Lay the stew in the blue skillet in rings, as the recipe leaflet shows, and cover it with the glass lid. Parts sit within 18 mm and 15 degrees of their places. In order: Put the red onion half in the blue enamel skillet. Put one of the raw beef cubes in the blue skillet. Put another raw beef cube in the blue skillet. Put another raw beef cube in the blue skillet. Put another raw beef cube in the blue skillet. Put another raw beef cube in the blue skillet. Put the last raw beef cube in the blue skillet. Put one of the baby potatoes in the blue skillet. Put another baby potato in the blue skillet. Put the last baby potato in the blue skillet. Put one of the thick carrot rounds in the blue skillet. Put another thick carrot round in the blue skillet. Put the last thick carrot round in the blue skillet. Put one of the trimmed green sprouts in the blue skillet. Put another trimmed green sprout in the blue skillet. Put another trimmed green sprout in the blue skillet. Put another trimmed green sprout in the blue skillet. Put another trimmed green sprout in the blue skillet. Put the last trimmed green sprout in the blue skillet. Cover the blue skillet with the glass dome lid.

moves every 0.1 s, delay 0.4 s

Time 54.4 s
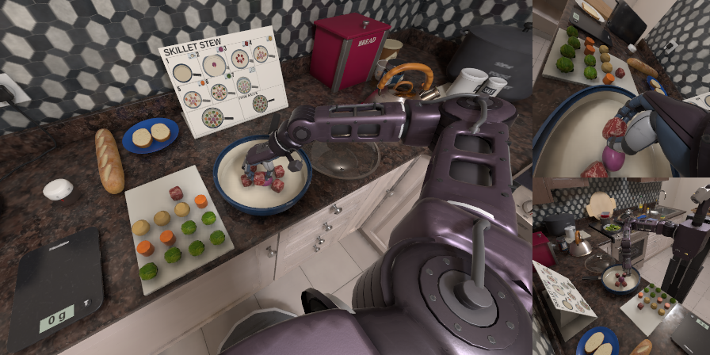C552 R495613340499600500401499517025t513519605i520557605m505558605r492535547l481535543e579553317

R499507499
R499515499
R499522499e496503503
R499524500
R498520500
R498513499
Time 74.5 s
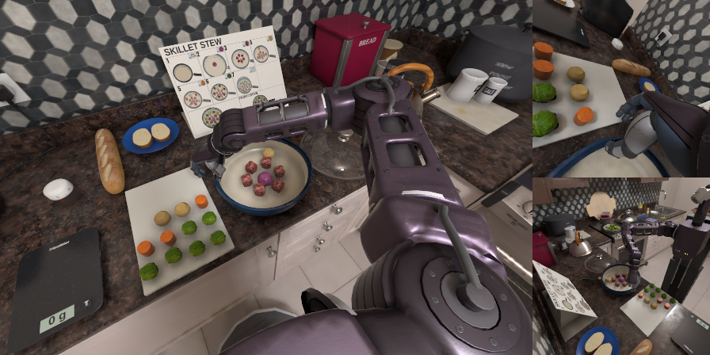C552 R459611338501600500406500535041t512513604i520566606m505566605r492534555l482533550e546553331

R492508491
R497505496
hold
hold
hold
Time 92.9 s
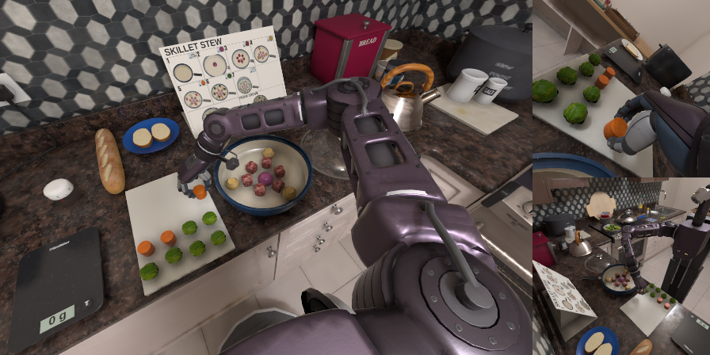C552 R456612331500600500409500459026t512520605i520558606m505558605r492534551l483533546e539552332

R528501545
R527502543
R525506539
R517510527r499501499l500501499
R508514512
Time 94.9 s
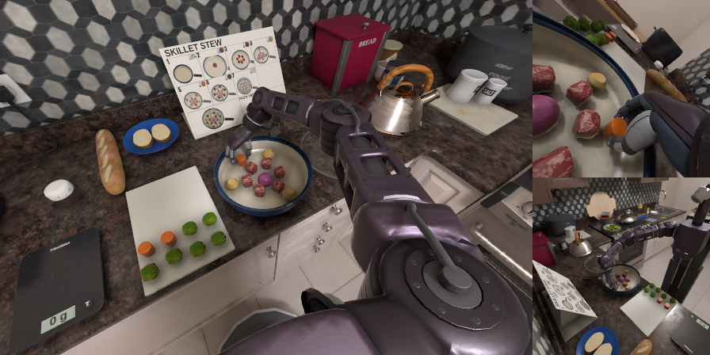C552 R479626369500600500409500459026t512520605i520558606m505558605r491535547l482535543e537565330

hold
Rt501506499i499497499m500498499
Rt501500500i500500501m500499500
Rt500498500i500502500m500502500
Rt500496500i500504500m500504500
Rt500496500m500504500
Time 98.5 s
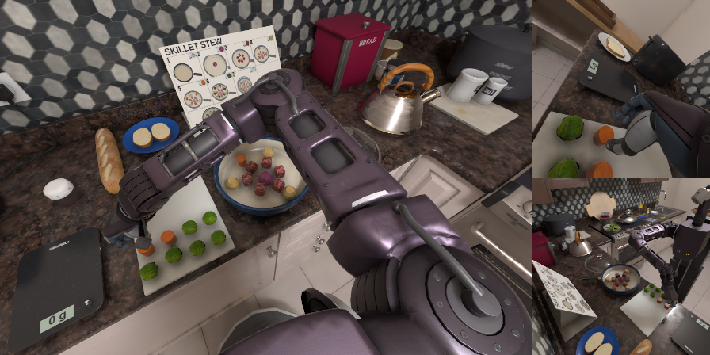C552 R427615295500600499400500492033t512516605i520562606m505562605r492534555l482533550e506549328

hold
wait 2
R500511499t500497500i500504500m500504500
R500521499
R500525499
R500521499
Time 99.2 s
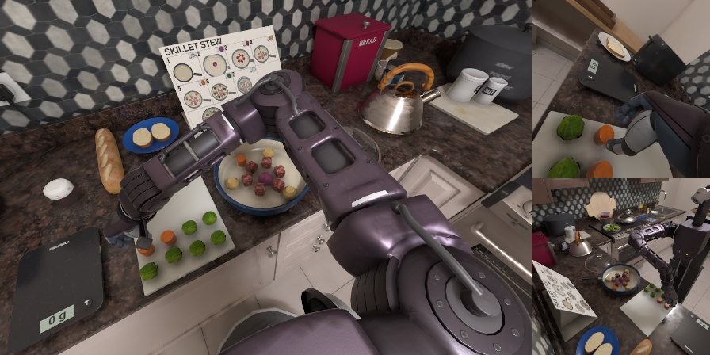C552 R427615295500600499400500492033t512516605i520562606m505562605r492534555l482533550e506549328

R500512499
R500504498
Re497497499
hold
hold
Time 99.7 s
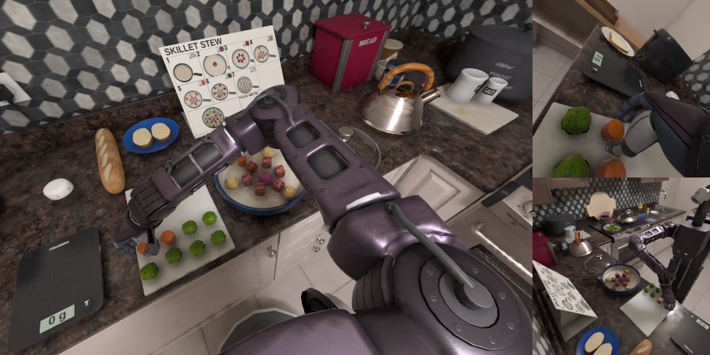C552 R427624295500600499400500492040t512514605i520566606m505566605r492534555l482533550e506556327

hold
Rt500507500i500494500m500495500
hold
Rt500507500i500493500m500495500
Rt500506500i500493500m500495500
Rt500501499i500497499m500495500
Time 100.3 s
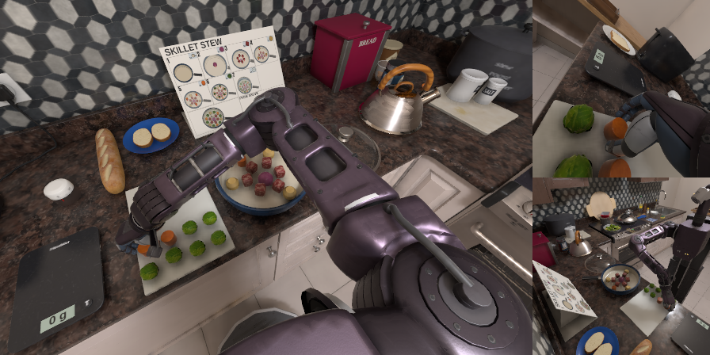C552 R427625295500600500400500492040t512514605i520566606m505566605r492534555l482533550e506556327

Rt501503499i499496499m500499500
Rt501508498i499494499m500499499r500500499
Rt501514497i499493498m500497498r500500497l501500498
R500494499
R500483499t502512498
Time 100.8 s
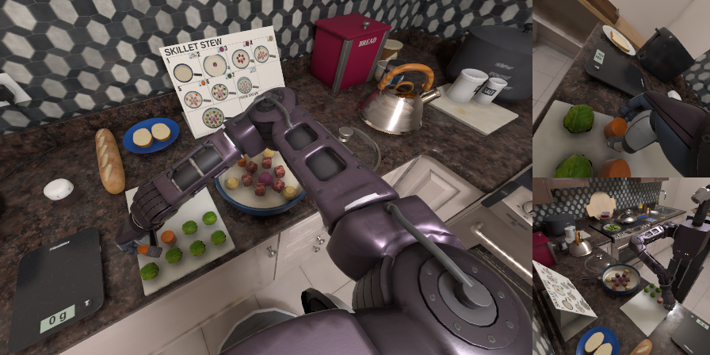C552 R427625295500600499400500492027t512519605i521559606m505559606r492534555l482533550e506556327

R503470501t502511498i499493499r500500498l500500498
R508458504r500500498
R521460510
R536476517r500500498l501501498
R547491523e551487509
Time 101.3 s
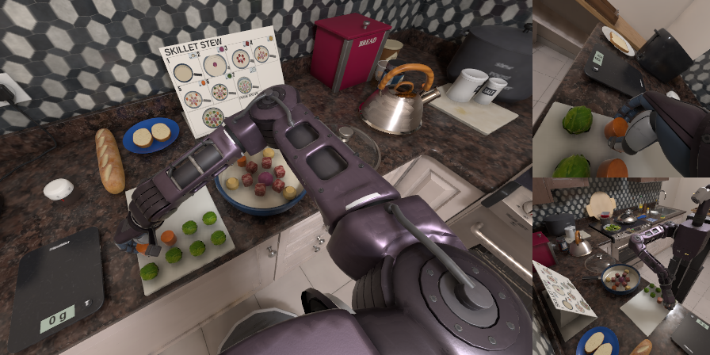C552 R427622295500600499400500492026t512520605i520558605m505559605r492534553l482533548e506554327

R550497525e555490506
R550499524r500501498l500500498e556492502
R550500524e557494498
R550500524e555495493
R551500524e556496489
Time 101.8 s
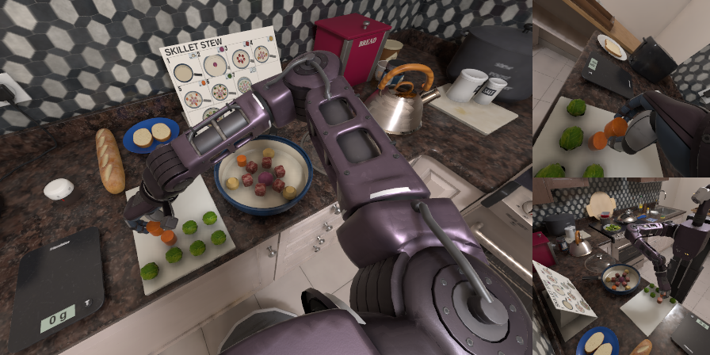C552 R441608302500600500400500492026t512520605i520558606m505559605r492534550l483534545e522543331

R550500524r500501499l500501500e554498485
R550500525e554501482
R550501525e550506479
R549503524
R539508519
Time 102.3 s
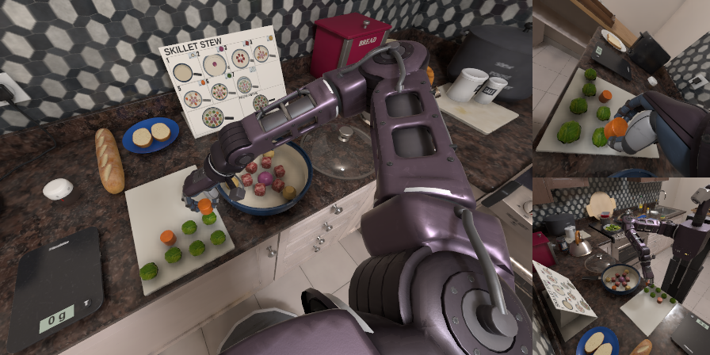C552 R466607315500600499400499492026t512520605i520558606m505559605r492534548l482534543e551540329

R522513511
R508513505e508512496
R501508501501500499500e502507499
Re502503499
hold
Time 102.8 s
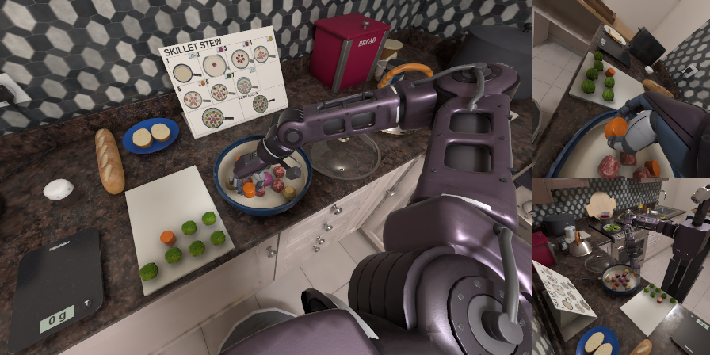C552 R491609328499600499400499492026t512520605i520558606m505559605r492535547l482535543e575544319

hold
hold
hold
hold
R498499499
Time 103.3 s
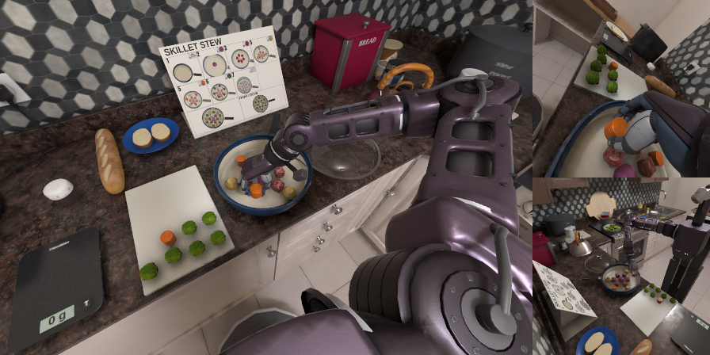C552 R493613329500600500400500492026t512520605i520558606m505559605r492535547l482535543e576546318

hold
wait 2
R500509499
R500519500
R500527500
R499529500
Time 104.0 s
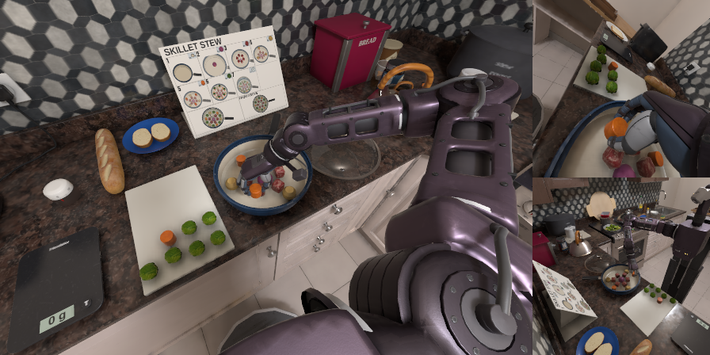C552 R493613329500600500400500492026t512520605i520558606m505559605r492535547l482535543e576546319

R499524499
R500516499
R500508498
hold
hold
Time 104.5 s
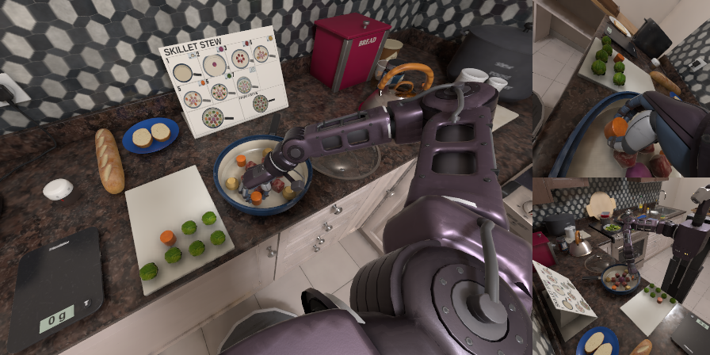C552 R493624330500600500400500492026t512520605i520558606m505559605r492535547l482535543e574550320

hold
Rt501508499i499494499m500497500r500501500
Rt500503500i500498500m500499500
Rt500499500i500501500m500501500r500499500
Rt500497500i500503500m500503500r500499500
Rt500496500i500504500m500504500
hold
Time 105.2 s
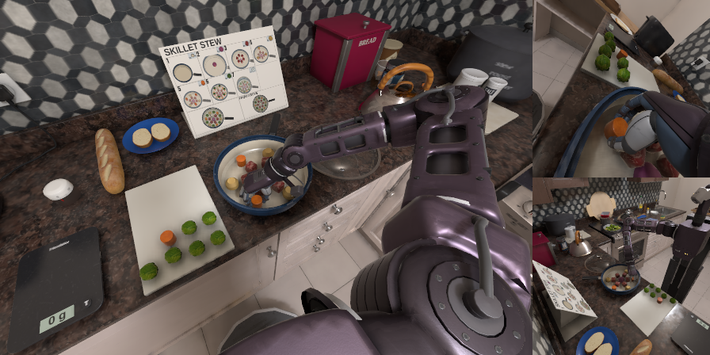C552 R493627329500600500400500492027t512519605i521559606m505559605r492536547l482535543e573552321

Ri500503500m500499500r500500502l500499501
Rt501500499i499501499m500499500r500499503l500498505
Ri499500499l500499504
Rr500499505
R499498499i500499500l500500501
R499489499l500500501
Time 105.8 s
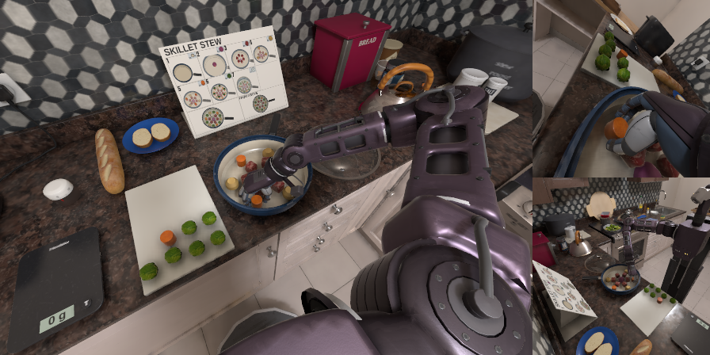C552 R493627329500600500400500492035t512516605i521563606m505562605r492535549l482534544e573552321

R499477499r499500502l500499503
R495463497500501500500e507485495
R488456494500503500500e503481498
R473467486500504500500
R458485479500505500500
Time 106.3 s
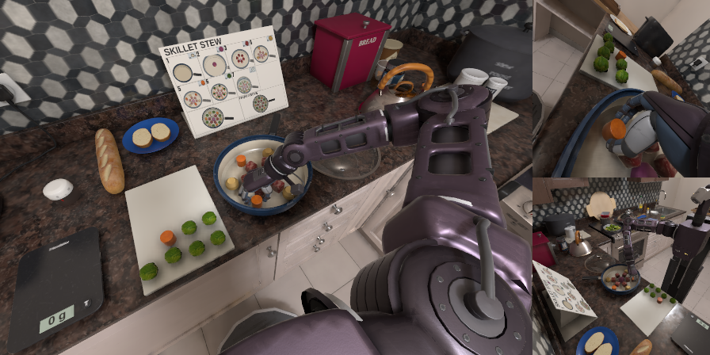C552 R493624329500600500400500492033t513516604i520562605m505562605r492533554l482533548e573551320

R449498474500506500500
R446502473500507500500
R447503473500507500500
R448502473499507501500
R449502474499507501500e443509510
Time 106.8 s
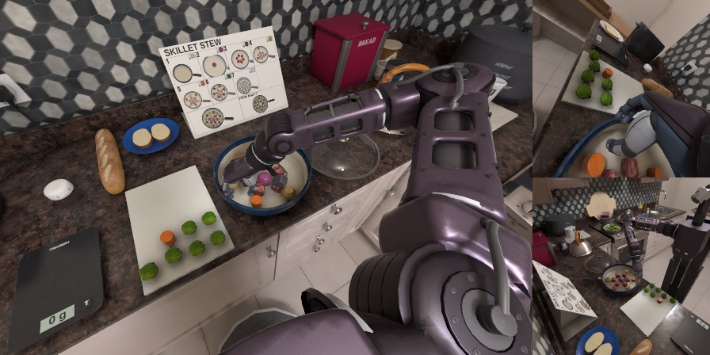C552 R481610324500600500400500498033t513516604i520562605m505562605r491533555l482532550e569544323

R449502474500507501500
R451503475501507500500
R457505477500506500500
R470508483500504500500
R484509490500503501500
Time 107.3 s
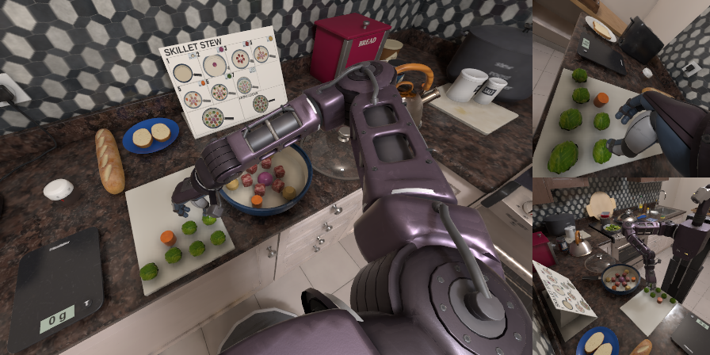C552 R455611310500600500400500510033t513516604i520562605m505562605r491533555l482532550e541547332

R494507496
hold
hold
hold
hold
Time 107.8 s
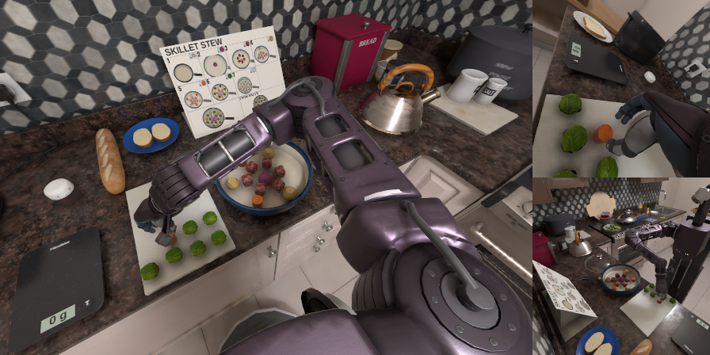C552 R439615302500600500402500518033t513516604i520562605m505562605r491533555l482532550e519553331

hold
R501500498
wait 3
R499511499t500497500i500503500m500504500
R499521499e496512498
R499525499i500503500
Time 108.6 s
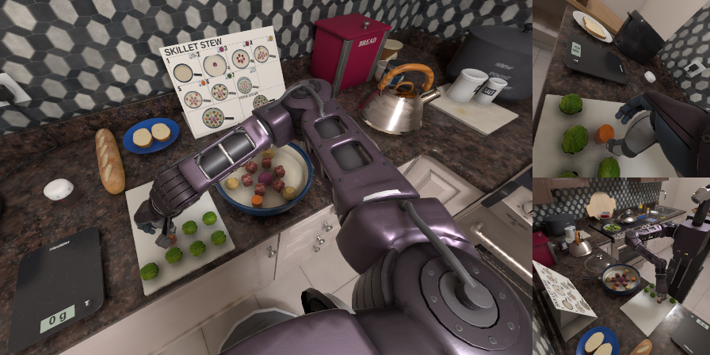C552 R439615302500600500402500518033t513516604i520562605m505562605r491533555l482532550e519555331

R499521499
R499512499
hold
hold
hold
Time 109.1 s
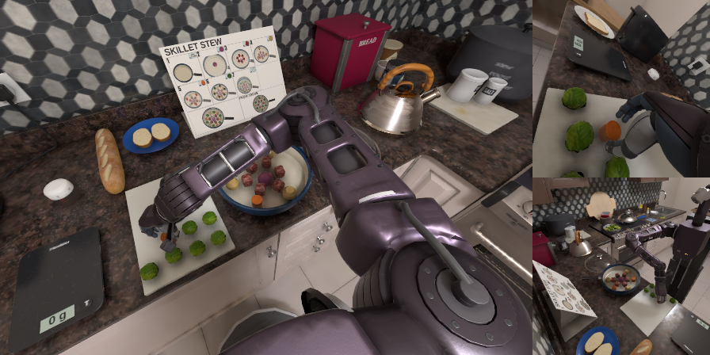C552 R439622302500600500402500518039t512514604i520565605m505566605r491533555l482532550e518558330

Rt500505500i500495500m500495500
hold
Rt500505500i500495500m500495500
Rt500504500i500494500m500495500
Rt500503500i500495500m500495500
Rt500499500i500499500m500495500
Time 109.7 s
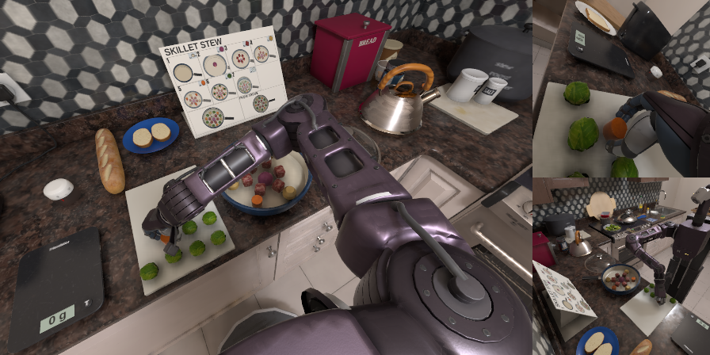C552 R439625302500600500402500518035t513516604i520563605m505563605r491533555l482532550e518561330

Rt500501500i500498500m500499500
Rt501507499i499496499m500499499r500500499l501501499
Rt501511498i499494498m500498498r500500497l501500498
Rm500497498l501500498
R500494498i500494499m500496499l501500498
R500483498r500500498l501500498
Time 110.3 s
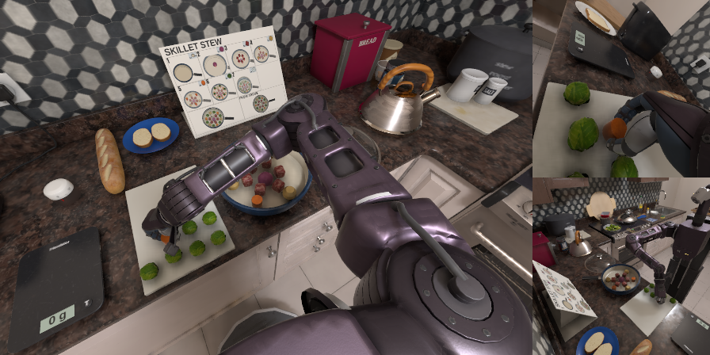C552 R439625302500600500402500518028t512517604i520558606m505557606r491533555l482532550e518561330

R503469501500501500500r500500498
R509457507500504500500r500500498l500500498
R521461515500506500500e526470505
R534476524500507500500r500500498l500500498
R544491530500508500500
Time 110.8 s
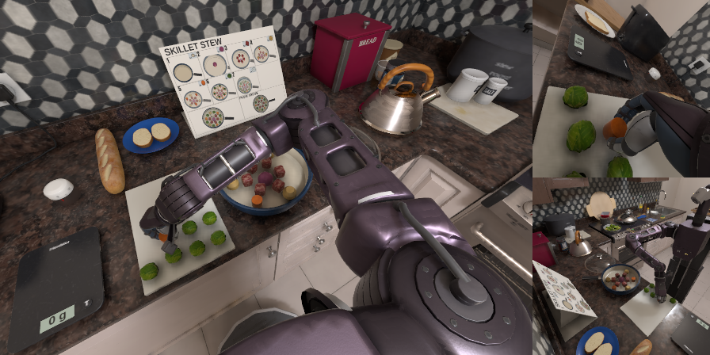C552 R439620302500600500402500518026t513519604i521558606m505557605r491533552l483533547e518559330

R547499533500508499500
R548500534500508499500r500501499l500501499
R546500533500508499500e554495489
R546500533501508500500e552496485
R546499533501508500500e549497482
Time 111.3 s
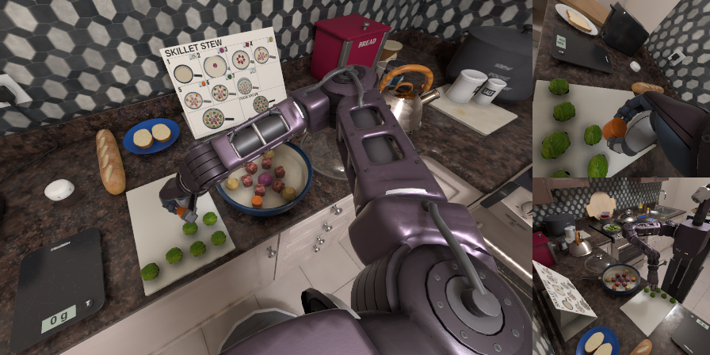C552 R454608313499600500404499529026t513519604i521557606m505557605r492533549l482533544e535549332

R547499533500508499500r500501499l500501499
R548500534500508499500
R548501534500508499500
R547499533500508500500
R546499533500508500500r500501499
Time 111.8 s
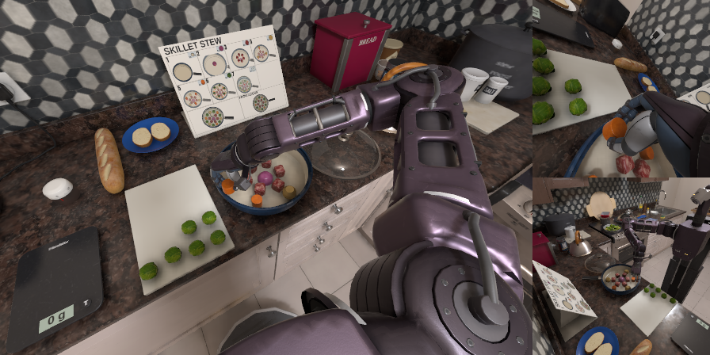C552 R478607331499600500410499543026t512519604i521557606m505557605r492534549l482534544e562547326

R546499534501508500500
R545501533501508499500
R545503532500508499500
R537507526500507499500
R522513516500505500500
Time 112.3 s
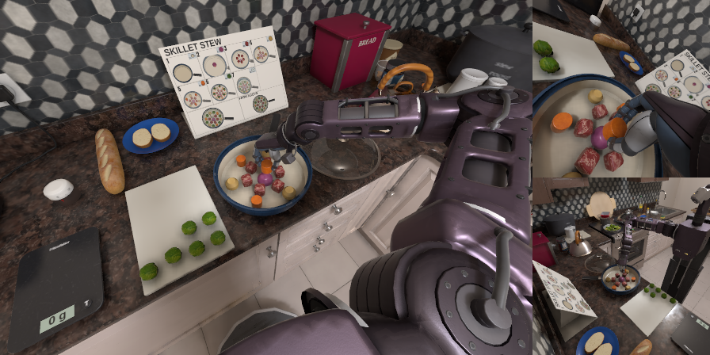C552 R503608349499600499416500555026t512519604i521557606m505557605r492535547l482535543e582548314

R509513507
R502508502
R499502500501501499500
R499500499
hold
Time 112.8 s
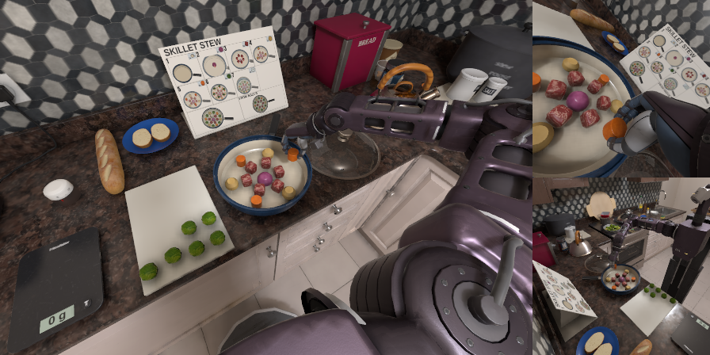C552 R520612362499600499423500564026t512519604i521557606m505557605r492536547l482535543e589550308

R499501499
R499508499
R499518499
R499526499e494502507
R498529499e493501508
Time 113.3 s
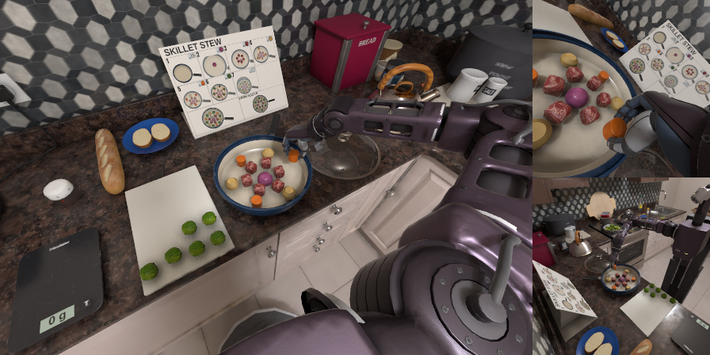C552 R521613362500600500424500565026t512519604i521557606m505557605r492536547l482535543e589551308

R498523499
R499515499
R499507499
hold
hold
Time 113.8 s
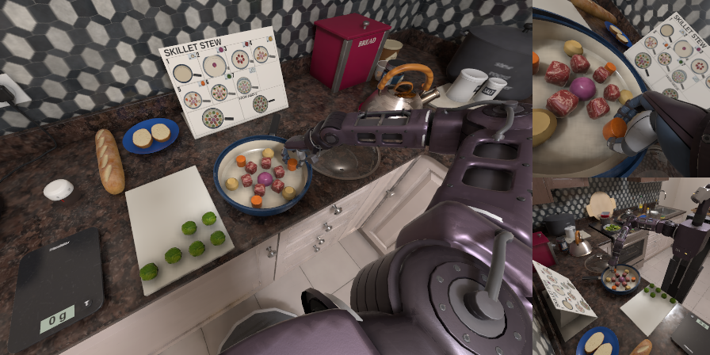C552 R521624362500600500424500565026t512519604i521557606m505557605r492536547l482535543e586552310

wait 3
Rt502510498i498494498
hold
hold
Rt501505499i500497499m500499499
Rt499500500i501500500m500501500
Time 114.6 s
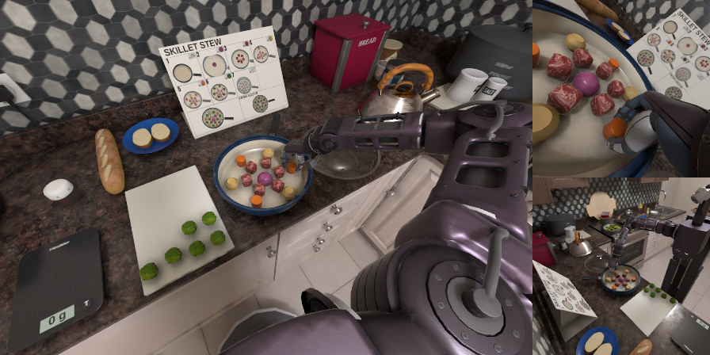C552 R520627362500600500424500565026t512519604i521557606m505557605r492536547l482535543e585552311

Rt499498500i501502500m500502500
Rt500497500i500503500m500503500
hold
Rt500499500i500503500m500503500r500499501l500500501
R499494499i500502500r500498503l501498502
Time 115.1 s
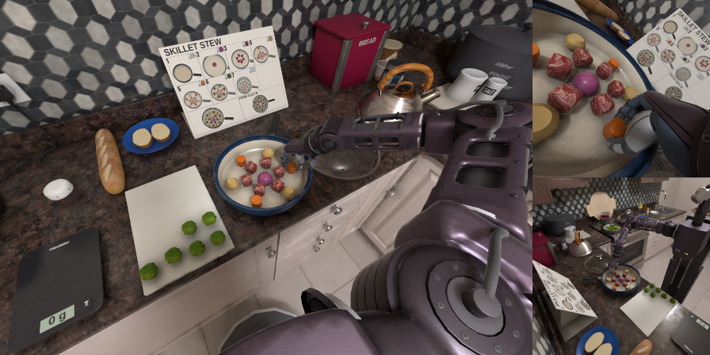C552 R520627362500600500424500565028t513518604i520558605m505558605r492536547l482535543e585552311

R499483499t500501500r500499505l501498504
R496468497500498500500l500499503
R492456493500496500500r500500502l500500502
R480459485500493500500r500500502l500500501
R466477474500490500500l500500501
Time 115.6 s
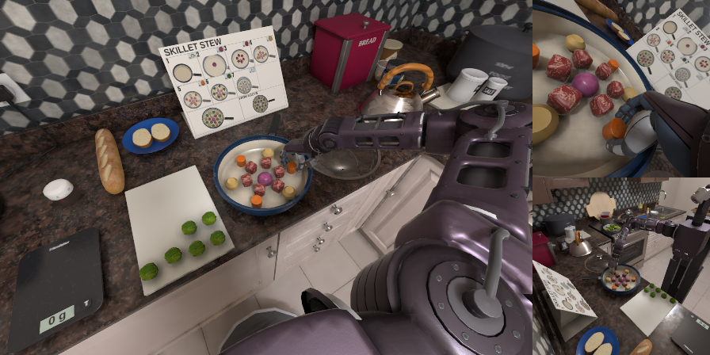C552 R520625362500600500424500565034t513516604i520562605m505562605r492534549l482533544e585552311

R456493467499488500500r500500502l500500501
R453500465499487500500r500500502l500500501
R452502464500487500500l500500501e477494519
R452502463500487500500r500500501l501500502
R452501463500488500500
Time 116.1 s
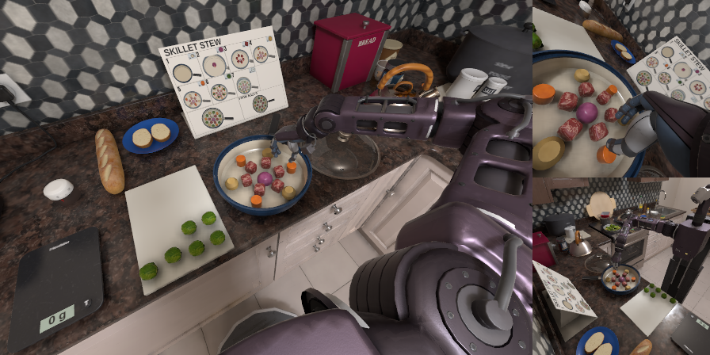C552 R511610355500600501417500556033t513517604i520563605m505562605r492534553l482533547e587549310

R453502464500488501500
R453502464500487501500
R453502464499487500500i500499500
R452502463499487500500e453498519
R453501464500487500500
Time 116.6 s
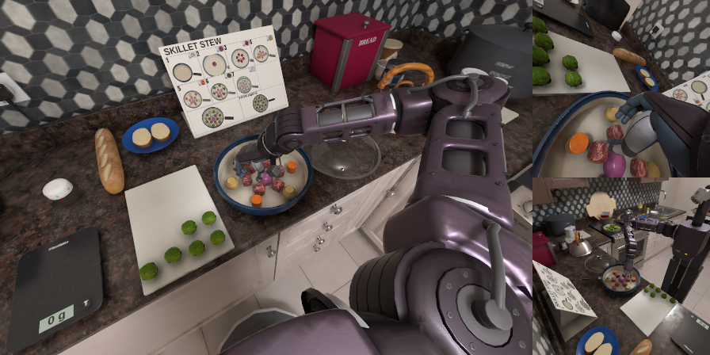C552 R487610337501600500407500536033t513517604i520563605m505562605r492534555l482533550e574547320

R454502464500488501500
R456503465500488501500
R465505473500490501500
R478509482500493500500
R489509491500496500500
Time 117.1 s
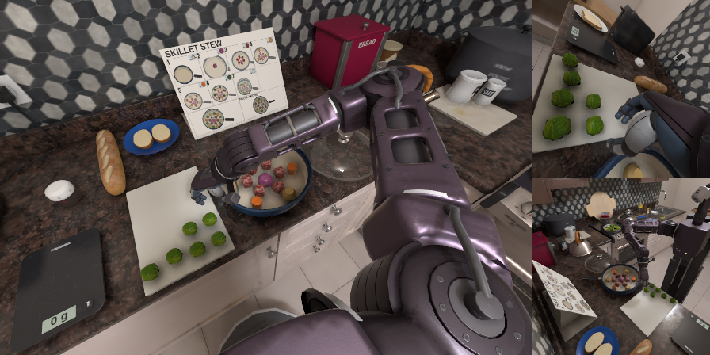C552 R463613319501600500401501514033t513517604i520562605m505562605r492534555l482533550e551548330

hold
hold
hold
hold
R500510498t500494500i500506500m500506500
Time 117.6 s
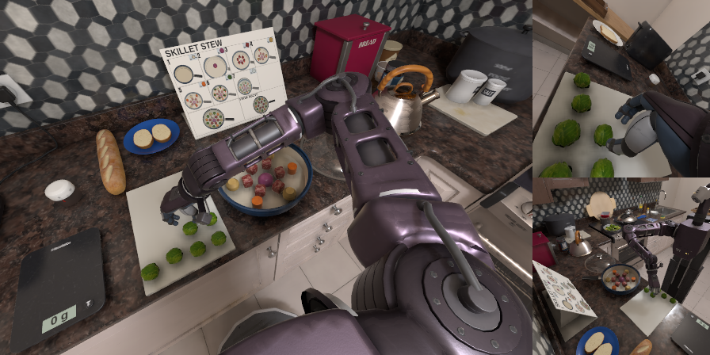C552 R450616309500600500400500501033t513517604i520562605m505562605r492534555l482533550e534552332

R500520498
R500524499
R500519499
R500512499
hold
hold
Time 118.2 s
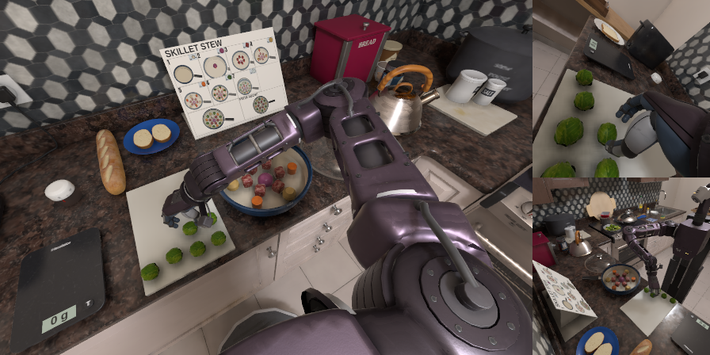C552 R450620309500600500400500501041t513513604i520566605m505567605r492534555l482533550e533555332

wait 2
Rt500506500i500495500m500495500
hold
Ri500495500m500495500
Rt500504500i500495500m500495500
Rt500504500i500495500m500495500
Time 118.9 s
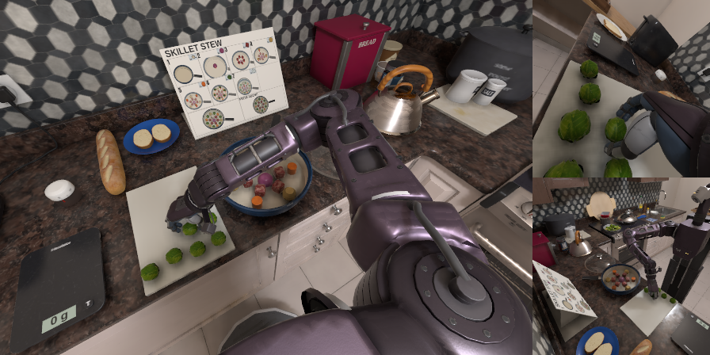C552 R451625309500600500400500501044t513511604i520568605m505568605r492534555l482533550e533559332

Rt500499500i499500500m500495500
Rt500503500i499498500m500499500
Rt501508498i499496499m500499499r500500499l500500499
R500498499t501510498m500499499r500500497l500500498
R500490499t500508499i500496499m500497499
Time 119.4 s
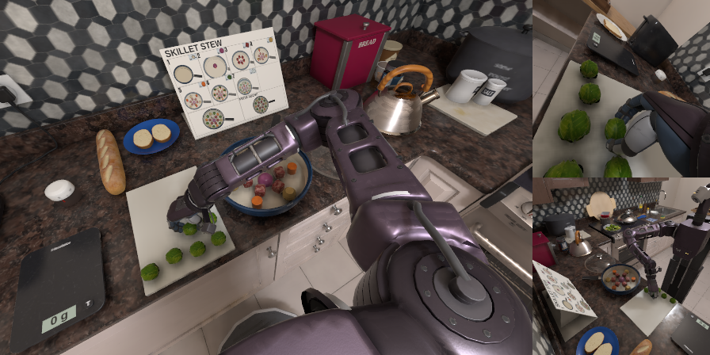C552 R451625309500600500400500501032t513516605i521561606m505561605r492534555l482533550e533559332

R500478499t500506499i500495499l500500498
R504465501m500496499r500500498l500500498
R510458505r500500498
R524467513t501507499r500500498l500501498
R537481521t501508499r500501498e544479494
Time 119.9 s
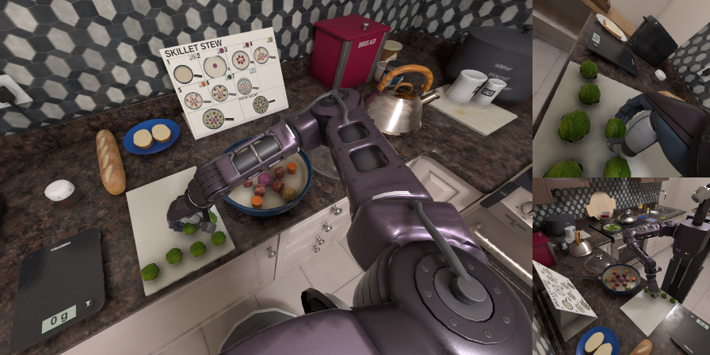C552 R451624309500600500400500501030t513518604i520561605m505560605r492534553l482533548e533558332

R546493526i499495499m500497499l500501498e552485490
R547498527r499501498
R546500527t501509498m500496499
R546500527r500501498l500501499
R547500527
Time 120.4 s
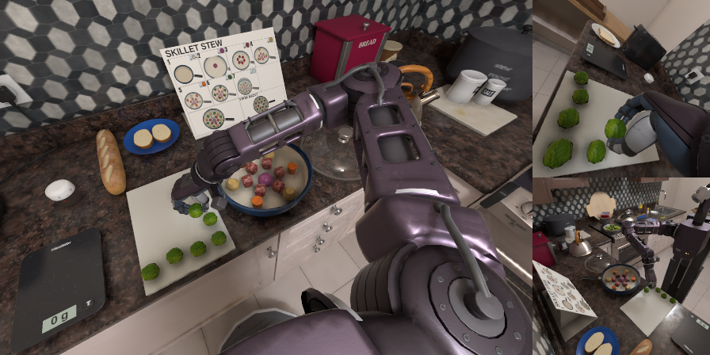C552 R460609314500600500400500501028t513518604i520560605m505559605r492534550l482534545e546547331

R547500527
R546500527
R546500527
R546500526
R547500527
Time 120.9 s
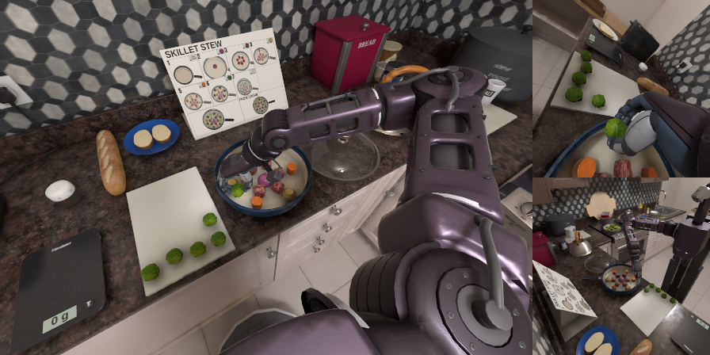C552 R484609329500600499400500501027t513520604i520559605m505559605r492536547l482535543e570546322

R544502526
R540505524
R527510516
R513514508
R503510502
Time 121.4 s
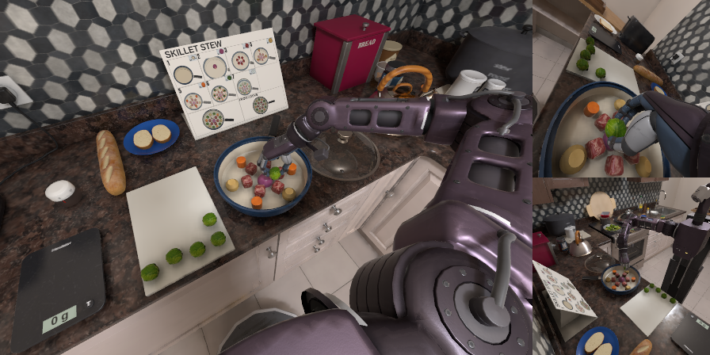C552 R508609343500600499400500501026t513520604i520559605m505558605r492536547l482535543e586549311

R500504500
hold
hold
hold
R499509499e500507500
